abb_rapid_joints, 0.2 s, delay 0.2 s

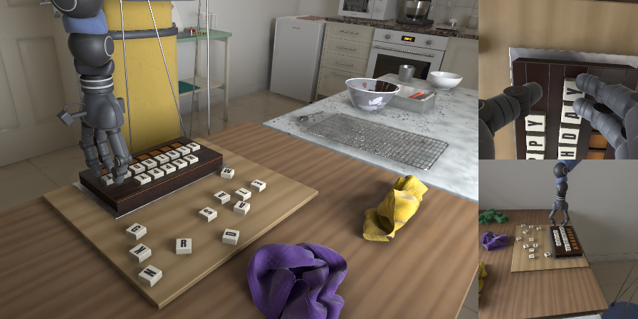R joints 81 59 -115 105 -59 -13 -56, 634 -422 85, 1 0 -100, -98 -18 -1, 36, tips 0 -30 177, 15 29 178, -15 29 178. Torso joints 884. Base. Camera 1334 -627 475, -69 56 -46, 61 79 4
MoveAbsJ [81.1,58.5,-114.9,105.1,-58.8,-13.2,-56.3], vmax, fine, tool0;
g_MoveTo 35.8;
Set_thumb [0.0,-29.7,177.0];
Set_index [15.2,28.6,178.3];
Set_middle [-15.2,28.6,178.1];
Set_torso [883.8];
Set_base [0.0,0.0,0.0];

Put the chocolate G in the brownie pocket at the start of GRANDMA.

MoveAbsJ [82.5,50.0,-115.5,89.0,-58.0,-5.1,-71.0], vmax, fine, tool0;
g_MoveTo 36.5;
Set_thumb [0.0,-30.4,176.9];
Set_index [15.2,29.0,178.1];
Set_middle [-15.2,28.3,178.0];
Set_torso [884.6];
Set_base [-0.1,0.0,0.0];
